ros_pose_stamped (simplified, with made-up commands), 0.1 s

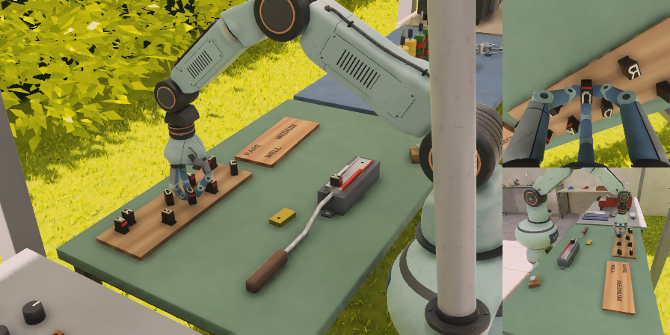R 577 20 56, -1 -1 -100, 88 48 -1, 16, tips 0 -16 146, 14 9 146, -13 7 145. Base. Camera -230 879 745, 52 -71 -48, -82 -56 -5
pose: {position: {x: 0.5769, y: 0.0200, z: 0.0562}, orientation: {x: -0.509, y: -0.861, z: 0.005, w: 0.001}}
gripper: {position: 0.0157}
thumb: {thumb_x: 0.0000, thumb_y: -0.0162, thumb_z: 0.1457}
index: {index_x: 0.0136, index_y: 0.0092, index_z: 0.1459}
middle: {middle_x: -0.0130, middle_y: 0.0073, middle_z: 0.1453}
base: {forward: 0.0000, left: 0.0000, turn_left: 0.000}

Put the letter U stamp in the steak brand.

pose: {position: {x: 0.5626, y: 0.0046, z: 0.0939}, orientation: {x: -0.498, y: -0.867, z: -0.012, w: -0.026}}
gripper: {position: 0.0007}
thumb: {thumb_x: 0.0000, thumb_y: -0.0076, thumb_z: 0.1425}
index: {index_x: 0.0024, index_y: 0.0007, index_z: 0.1400}
middle: {middle_x: -0.0039, middle_y: 0.0025, middle_z: 0.1405}
base: {forward: 0.0000, left: 0.0001, turn_left: 0.000}
